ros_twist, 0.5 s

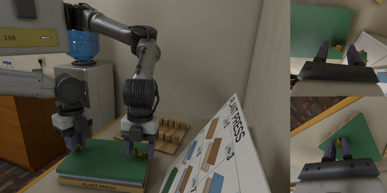R 464 4 83, 0 0 -100, -20 98 0, 20. L 614 133 80, 0 1 -100, 82 57 1, 53. Base. Camera 959 -150 392, -72 62 -32, 65 76 0

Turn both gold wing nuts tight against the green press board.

right_twist: {linear: {x: 0.000, y: 0.000, z: 0.000}, angular: {x: 0.00, y: 0.00, z: 0.00}}
right_gripper: {position: 0.020}
left_twist: {linear: {x: 0.000, y: 0.000, z: 0.008}, angular: {x: -0.01, y: -0.01, z: 1.97}}
left_gripper: {position: 0.020}
cmd_vel: {linear: {x: 0.000, y: 0.000}, angular: {z: 0.000}}
